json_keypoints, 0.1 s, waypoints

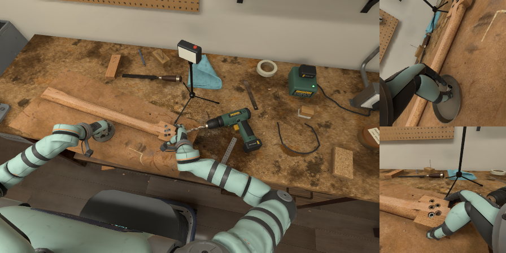R 423 -39 25, 17 69 -71, 97 -23 1, 66, tips 11 -1 104, 18 79 106, 2 78 106. L 382 236 19, 8 19 -98, -91 42 0, 9, tips 12 -24 105, 13 -55 106, 5 -37 62. Base. Camera 119 -211 750, 44 12 -89, 20 -98 -4
{"right": {"points": [403.3, -121.5, 109.7, 381.1, -29.2, 24.5, 465.3, -49.0, 24.9], "thumb": [11.4, -0.6, 104.4], "index": [17.9, 78.9, 105.7], "middle": [2.0, 78.1, 105.8]}, "left": {"points": [371.4, 212.7, 136.6, 368.3, 241.8, 19.3, 394.8, 229.6, 19.2], "thumb": [12.3, -24.2, 104.5], "index": [13.0, -55.3, 105.6], "middle": [5.3, -36.6, 62.5]}, "base": [0.0, 0.0, 0.000]}

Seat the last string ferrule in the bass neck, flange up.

{"right": {"points": [402.5, -121.4, 111.5, 387.7, -30.6, 26.5, 457.5, -47.5, 26.6], "thumb": [14.4, 25.4, 104.4], "index": [16.6, 59.8, 106.1], "middle": [2.8, 69.9, 105.1]}, "left": {"points": [370.3, 213.9, 134.8, 367.9, 242.1, 17.2, 394.6, 230.1, 17.5], "thumb": [12.3, -23.6, 104.6], "index": [12.9, -55.0, 106.2], "middle": [5.3, -36.6, 61.9]}, "base": [0.5, 0.6, -0.001]}
